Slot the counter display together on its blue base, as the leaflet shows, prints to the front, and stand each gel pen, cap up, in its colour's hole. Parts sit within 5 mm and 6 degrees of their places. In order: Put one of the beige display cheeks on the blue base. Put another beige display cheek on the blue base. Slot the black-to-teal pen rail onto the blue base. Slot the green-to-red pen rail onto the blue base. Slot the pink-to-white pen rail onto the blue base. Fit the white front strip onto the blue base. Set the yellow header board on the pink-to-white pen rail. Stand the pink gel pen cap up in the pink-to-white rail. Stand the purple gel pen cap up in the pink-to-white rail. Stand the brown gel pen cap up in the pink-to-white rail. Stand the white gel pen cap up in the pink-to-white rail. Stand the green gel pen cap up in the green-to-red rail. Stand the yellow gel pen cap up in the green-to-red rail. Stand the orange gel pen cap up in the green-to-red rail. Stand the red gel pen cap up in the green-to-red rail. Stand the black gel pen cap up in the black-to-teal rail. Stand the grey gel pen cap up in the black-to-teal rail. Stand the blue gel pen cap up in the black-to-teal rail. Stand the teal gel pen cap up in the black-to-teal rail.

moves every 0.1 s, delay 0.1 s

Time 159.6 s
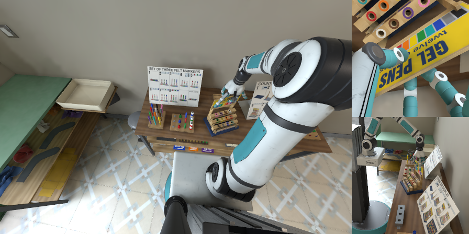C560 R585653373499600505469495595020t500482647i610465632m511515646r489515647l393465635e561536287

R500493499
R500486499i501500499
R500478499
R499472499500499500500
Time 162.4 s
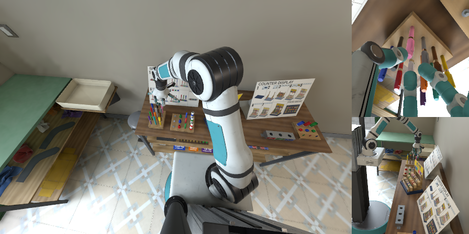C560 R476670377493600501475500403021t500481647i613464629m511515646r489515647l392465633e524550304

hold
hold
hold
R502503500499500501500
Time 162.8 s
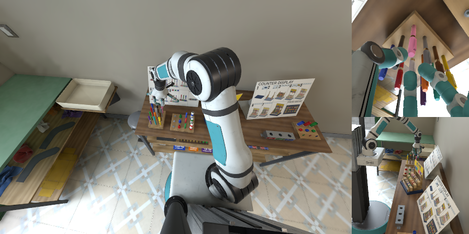C560 R475670377493600502476501403021t500481647i613464629m511515646r489515647l392465633e524550303

R502508500
R502512500500501501500
R501514499
R501512498
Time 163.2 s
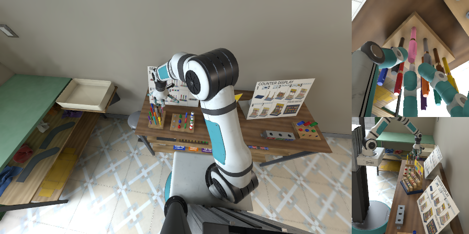C560 R476674378492600501475499403021t500481647i613464629m511515646r489515647l392465633e523551305

R500508498
R500503499
hold
hold
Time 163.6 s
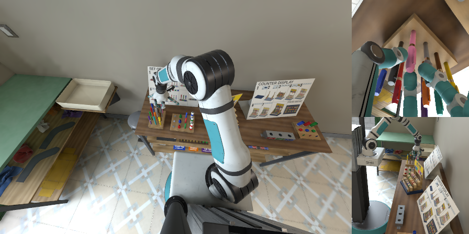C560 R476678377492600501475499403021t500481647i613464629m511515646r489515647l392465633e522553307

Rt500502500m499499501r502498500
Rt500505500m497497501r504495500
Rt500505500m497496500
Rt500506499m496495499r503495499
Rt500503498m498497498r502497498
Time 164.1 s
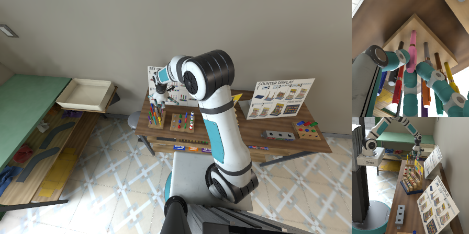C560 R476678378492600502475499403012t500486647i613464629m509512647r492511647l392465633e522553307

Rt500506497i497501503m497495497r504495497l497499497
Rt500509495i494502505m495493495r506493495l500501500
Rt500510494m494492495r506492494l503501503
Rt500509495i494502505r505492495l505501504
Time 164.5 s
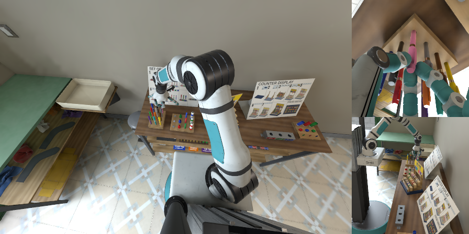C560 R476678378492600502475499403007t500488646i609465632m508510646r494509646l394466635e522553307

Ri494502505l504501503
Ri494502505l504501503
Ri494502504r505493495
Ri494502504
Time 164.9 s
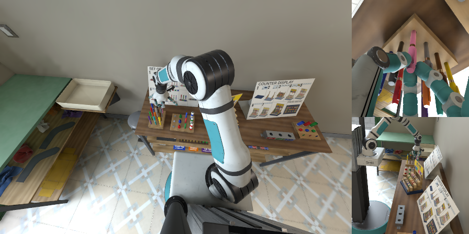C560 R476678378492600502475499403007t500488646i603467638m507509646r494508646l398467639e522553307

R501498499i493502504l502501501
R501492499i493502504
R501486499i493502504
R502479498i494502503l503501502
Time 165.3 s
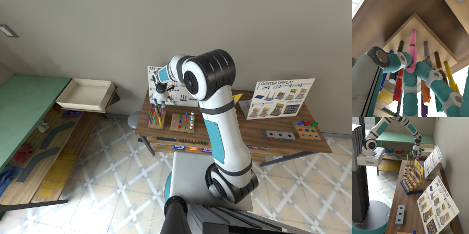C560 R476676378492600502475500403007t500488646i595469642m507509646r494508646l401468640e523553306

R503475498l505502503
R506474496500501500500
R511476493500502500500
R519477488500504500500
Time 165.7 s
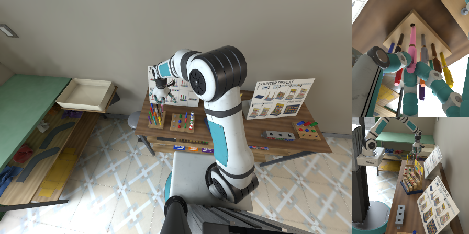C560 R477667377492600502474500403007t500488646i590471645m507509646r494508646l405469643e525548302

R528478483500505500500i499500500l502501501
R538476478500507500500
R545473475500509500500
R549471474499510499500r505494496l502500501
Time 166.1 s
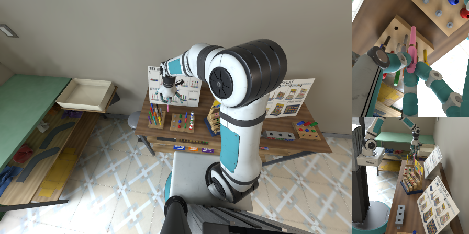C560 R491656369491600503465500406007t500488646i589471645m507509646r494508646l407470644e534540292

R550470476499511499500
R552470479500511499500
R553469482500510499500
R554469486499510499500
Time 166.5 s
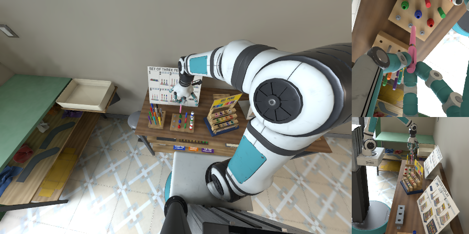C560 R513643360492600505450500413007t500488646i589471645m507509646r494509646l408470644e545532275

R554469490499511499500
R555469494499511499500
R555469497499511499500
R556469501500511499500
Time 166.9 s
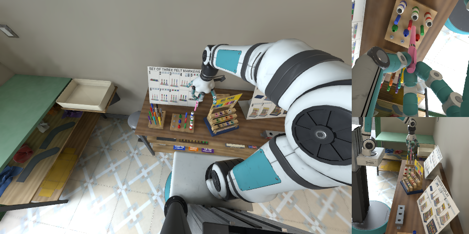C560 R533631357493600505439500421007t500488646i589471645m507509646r494509646l409470644e551530260

R556469505500510499500
R556470508500510499500m493494495
R555473511500511499500
R550489511499510499500
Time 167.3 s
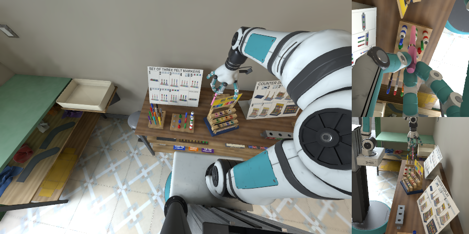C560 R560617359494600506425500433007t500488646i589471645m507509646r494509646l409470644e552530257

R542506509499508499500
R527520506
R512527502500502500500
R504530500
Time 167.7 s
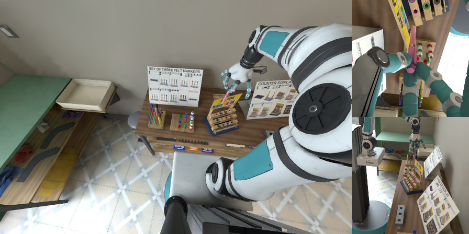C560 R574621363495600506419499441007t500488646i589471645m507510646r494509646l409470644e554530263

R501531500501500499500
R500531499
R500530499
R501529499
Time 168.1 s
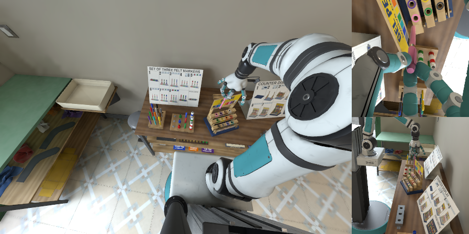C560 R575635363495600506419500441007t500488646i589471645m507510646r494509646l409470644e555531268

R501529499
R501523499
R501516499
R501508499
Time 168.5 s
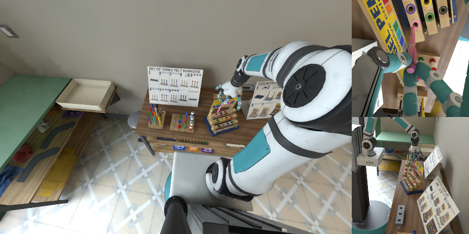C560 R575646363496600506419500441007t500488646i589471645m507510646r494509646l409470644e557532273

hold
R500499498
hold
hold
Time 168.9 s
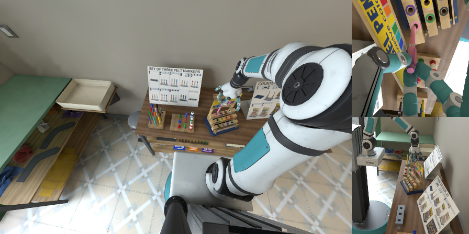C560 R575648363496600506419500441007t500488646i589471645m507510646r494509646l409470644e557532274

hold
R500500499
R500502499499501501500
R500504498498501501500
R500505499
R500505499
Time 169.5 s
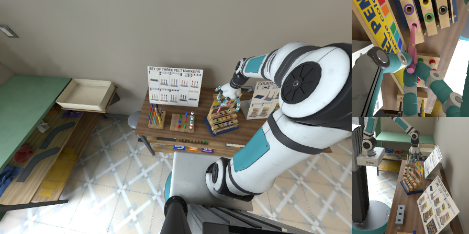C560 R575649363495600505419499442007t500488646i589471645m507510646r494509646l409470644e557532276

R501505499
R501505499
R500505499
R500504499
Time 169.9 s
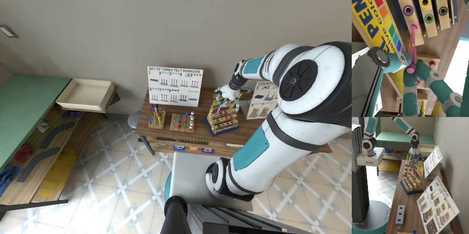C560 R575651363495600505419498442007t500488646i589471645m507510646r494508646l409470644e558533277

R501504498
R501505498
R501505499m494493495r506494495
R500505499
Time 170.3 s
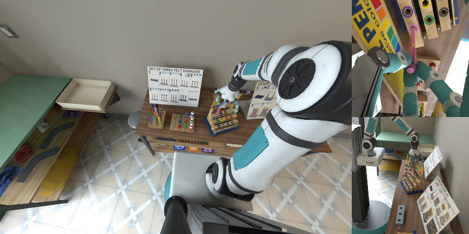C560 R575654362495600505419499442007t500488646i589471645m507510646r494509646l409470644e558533278

R500505499
R500505499
R501505499
R501503499
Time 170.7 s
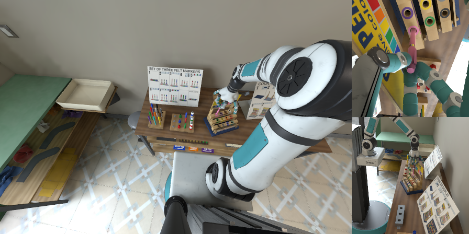C560 R574656363495600505419499442007t500488646i589471645m507510646r494509646l409470644e558533280

R501501499
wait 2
Rt500505497m496496497r503497497
Rt500501500m500499500r500499500
Rt500499500m500501500r499500500
Rm501501500r500501500
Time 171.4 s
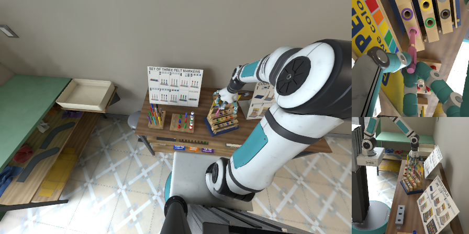C560 R575657363495600505419499442009t500487646i589471645m508510646r493509647l409470644e558534281

Rt500499499r500501499
Rt500499500m501501500r500501500
Rt500496500i502500499m502503500r497503500l499500499
Rr498503500
Ri509497496r497503500l492497495
Ri512496493l487496492
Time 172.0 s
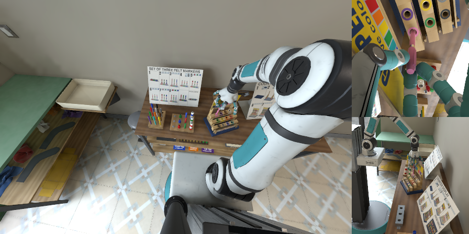C560 R575658363495600505419499442015t500484646i590471644m510513646r491512646l408470644e558534281

Ri516495490r499502500l487496492
Ri512496491m500501500l488496491
Ri510497493l491497492
Rt500499501i507498494r500501501l493498494
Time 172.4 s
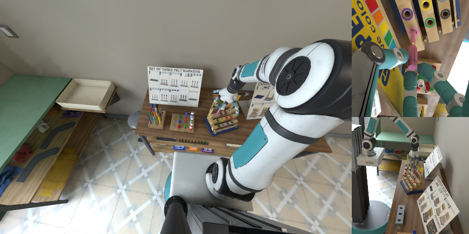C560 R575658363495600505419499442019t500483646i605466635m510514646r490514646l395466636e558534281

hold
R500496499
R500490499i502499498
R501483499i502499498
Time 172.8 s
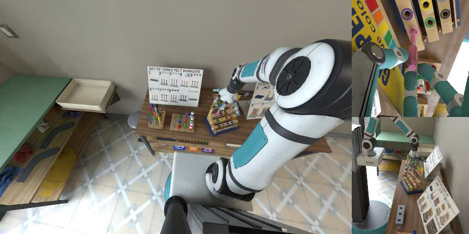C560 R574657363495600505419499442020t500482647i609465633m510514646r490515647l388464629e558534280

R501476498
R499471498i504499496
R495469498
R488473498
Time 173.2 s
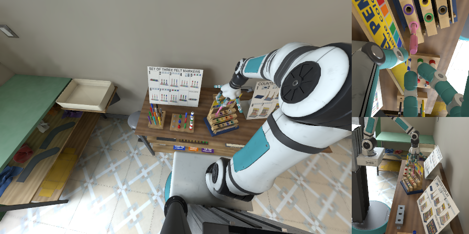C560 R574647362495600505419499442020t500482647i609465633m510514646r490515647l388464629e557532275

R481480498i502499498
R473489497
R465499496
R457507496i504499496
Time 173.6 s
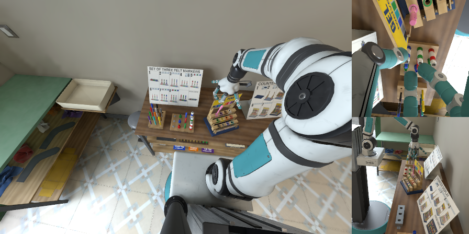C560 R566639362495600505419499442020t500482647i609465633m510514646r490515647l388464629e554531269

R449512496
R444515495501500501500
R443516494
R443517494i504498496
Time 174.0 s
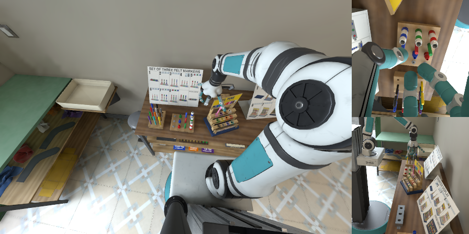C560 R544644360496600505419499442020t500482647i610465632m510514646r490515647l388464629e552531268

R442517495
R442516495
R442516495
R442516495
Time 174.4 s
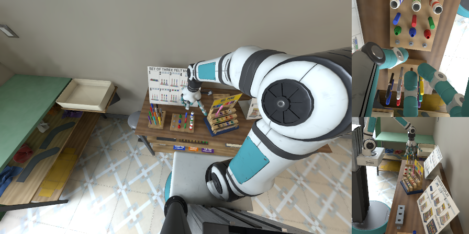C560 R519651358496600505419500442020t500482647i612464630m510514646r490515647l388464629e547532273

R442516495501500501500
R442516496
R442516495
R442516495
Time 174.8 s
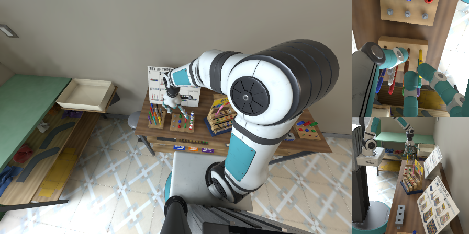C560 R496658356496600506419500442020t500482647i612463630m510514646r490515647l388464629e537535281

R443516495
R446515495
R452513496
R462510497
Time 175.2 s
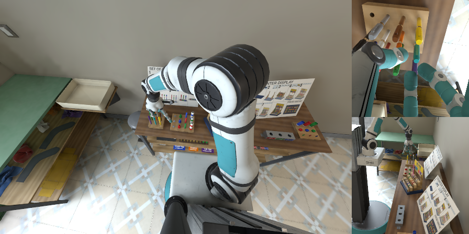C560 R468666353496600506419500442020t500482647i612463630m510514646r490515647l388464629e524541288

R475506498
R487503499
hold
R500499499
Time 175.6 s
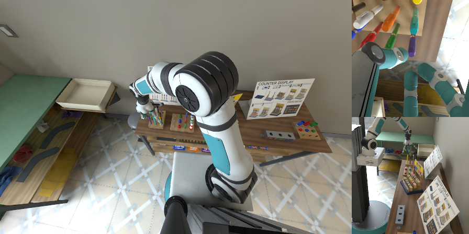C560 R456669352496600506419500442020t500482647i612463630m510514646r490515647l388464629e517546291

hold
hold
R501503499
R502508500501501500500
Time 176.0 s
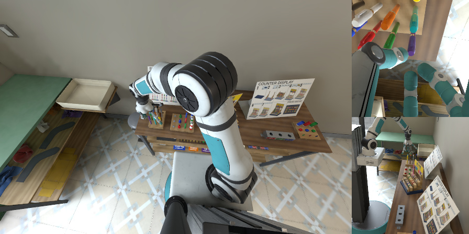C560 R455669352495600506419500442020t500482647i612463630m510514646r490515647l388464629e517546291

R502513500
R501516499
R501514499
R501509499
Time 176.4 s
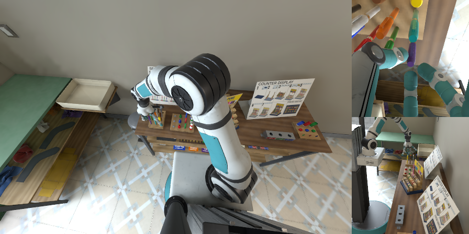C560 R455675352495600507418500443020t500482647i612463630m510514646r490515647l388464629e515548293

hold
hold
Rt500502500i501500499m500499501r501498500
Rt500505500m498496501r503495500
Rt500505500m497496500
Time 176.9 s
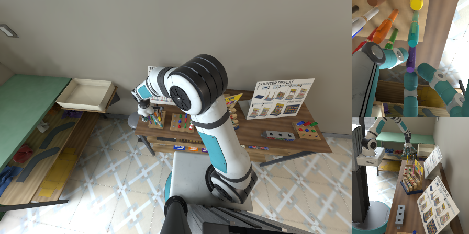C560 R455678352495600507418500443020t500482647i612463630m510515647r490515647l388464629e514548294

Rt500506499m496495499r503495499
Rt500503498i501500499m497497498r502497498
Rt500506497i499500500m496495497r504495497l503501503
Rt500509495i496501503m494492495r506493495l506502505
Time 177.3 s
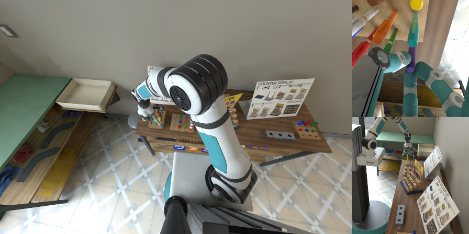C560 R455678352495600507418500443010t500488647i611464631m508511647r492510647l388464629e514548294

Rt500510495i494502505m494492495r506492495
Ri495502504l506502505
Ri497501502l506502505
Ri498500501r505494495l506502505
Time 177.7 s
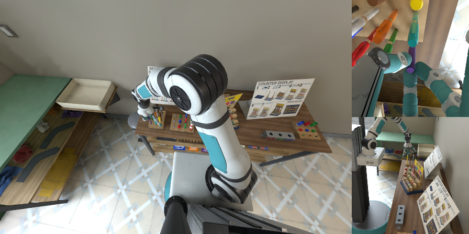C560 R455678352495600507418500443007t500489646i602467638m507510646r493509646l394466635e514548294

Rl506502504
Ri502499499l505501503
R501498499
R501493499m495492495l505502503
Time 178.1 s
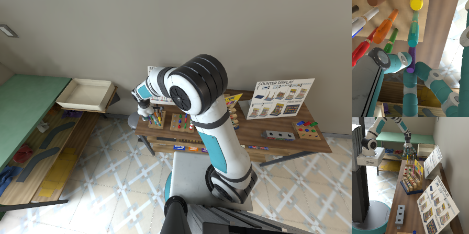C560 R455678352495600507418500443007t500489646i596468642m507510646r493509646l400468640e514548294

R501485499
R500472499t500509494r505494496l505502503
R500460499
R501453499
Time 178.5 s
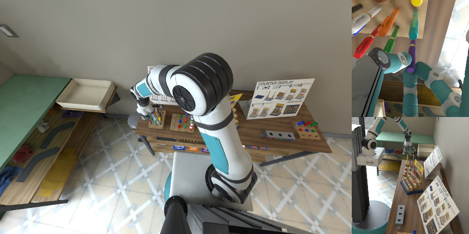C560 R455671352495600507418500443007t500489646i600467640m507510646r493509645l405470643e516546291

R501451499
R502451499t500509495i499501501l502500501
R506453498
R520460495
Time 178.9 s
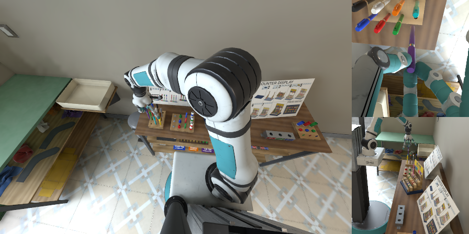C560 R456650352495600507418500443007t500489646i600467640m507510646r493509646l407470644e523540284

R536469492
R549478489
R557485487499501499500
R560488488
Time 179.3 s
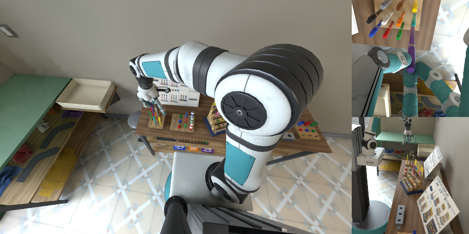C560 R466637350495600507418500443007t500489646i599468641m507510646r493509645l408470644e535534275

R561488490500501499500
R561487493
R562487495500501499500
R562488499499502499500
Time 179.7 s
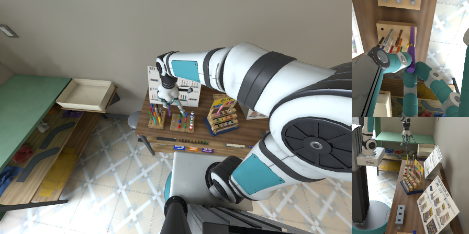C560 R495631346495600507417500444007t500489646i599468641m507510646r493509646l408470644e549530261

R562488502
R562488505i501500499m495491494r505495497
R561488508500501499500
R561488510
